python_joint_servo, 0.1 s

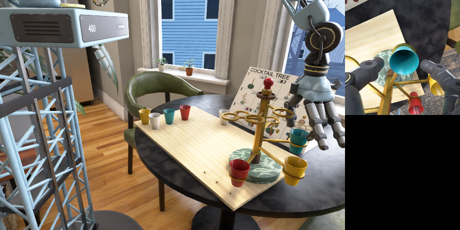R joints -30 65 -33 92 53 39 42, 784 120 180, 0 0 -100, 29 -96 0, 66, tips 0 -46 176, 30 124 157, 0 44 178, -30 124 158. Torso joints 738. Base. Camera 451 -564 513, -11 91 -41, 99 12 -1
arm.servo_j([-0.523, 1.135, -0.569, 1.602, 0.928, 0.678, 0.739])
arm.gripper.move(0.066)
arm.move_thumb(0.000, -0.046, 0.176)
arm.move_index(0.030, 0.124, 0.157)
arm.move_middle(0.000, 0.044, 0.178)
arm.move_ring(-0.030, 0.124, 0.158)
torso.move(0.738)
base.move(0.000, 0.000, 0.000)

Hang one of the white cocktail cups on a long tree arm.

arm.servo_j([-0.571, 1.093, -0.580, 1.642, 0.913, 0.683, 0.775])
arm.gripper.move(0.067)
arm.move_index(0.030, 0.124, 0.158)
arm.move_ring(-0.030, 0.125, 0.157)
